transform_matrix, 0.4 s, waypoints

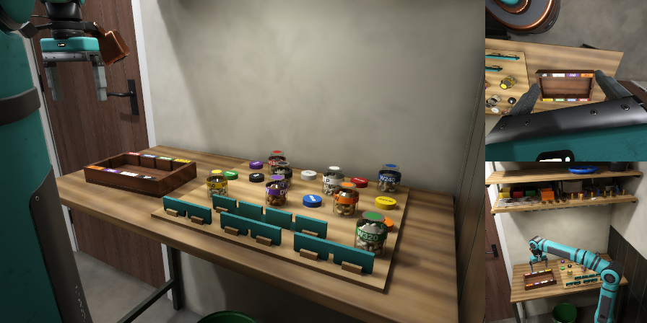R 404 364 260, 0 0 -100, -24 97 0, 106. Camera -64 -295 331, 84 44 -31, 46 -89 -2
matrix: -0.971 -0.239 -0.005 0.404 -0.239 0.971 0.000 0.364 0.004 0.001 -1.000 0.260; gripper: 0.106

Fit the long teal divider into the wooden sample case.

matrix: -0.777 -0.630 0.002 0.423 -0.630 0.777 -0.001 0.213 0.000 -0.002 -1.000 0.227; gripper: 0.028
